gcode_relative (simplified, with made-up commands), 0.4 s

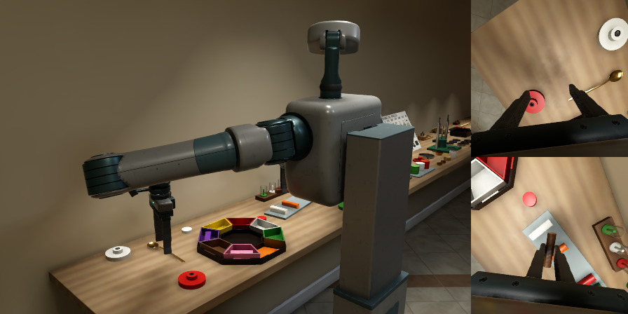R 526 -382 112, 0 -1 -100, 78 -62 0, 20. L 457 344 122, -1 0 -100, 94 -35 -1, 95. Base. Camera -639 1086 764, 69 -68 -26, -71 -71 -1

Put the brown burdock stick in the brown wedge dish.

T1 G91 G1 X-19.1 Y114.7 Z0.2 A-0.1 B-0.2 C29.4 S17.8
T2 G91 G1 X0.0 Y0.3 Z-0.1
